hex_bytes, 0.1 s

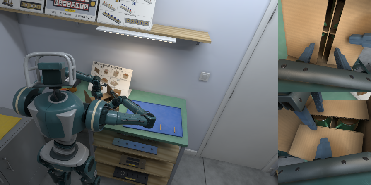R -180 983 1121, -64 67 38, 50 0 86, 0. L -255 972 1153, 1 100 0, 56 0 -83, 56. Base. Camera 1104, 6 59 81, 100 -10 0

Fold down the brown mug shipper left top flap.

800800800800800800FF87FE80A8708008008007D5800800800
